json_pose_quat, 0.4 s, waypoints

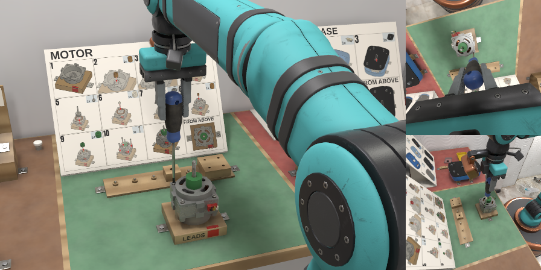R 552 -70 253, 0 0 -100, 18 98 0, 33. Camera -180 280 655, 76 -43 -49, -48 -88 2
{"arm": {"position": [0.552, -0.070, 0.253], "rotation": [0.000, 0.090, 0.996, -0.002], "gripper": 0.033}}

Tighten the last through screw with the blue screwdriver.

{"arm": {"position": [0.557, -0.066, 0.251], "rotation": [-0.002, 0.571, 0.821, -0.001], "gripper": 0.001}}
